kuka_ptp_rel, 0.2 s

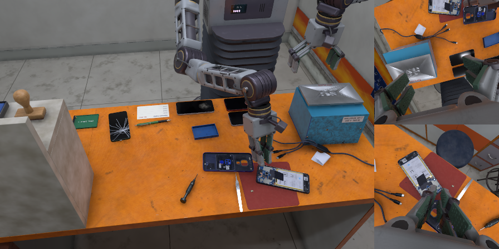R joints 54 6 -28 67 26 -94 7, 771 -109 87, 33 11 -94, 30 -95 0, 13. L joints 107 29 -91 88 -75 97 -120, 581 75 269, 0 0 -100, 0 -100 0, 112. Torso joints 235. Camera 1297 -386 779, -71 7 -71, 11 99 -1

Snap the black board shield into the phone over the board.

R: PTP_REL {A1 -1.18, A2 -1.15, A3 0.50, A4 1.75, A5 -7.34, A6 -3.18, A7 17.03}
R: GRIP(14.7)
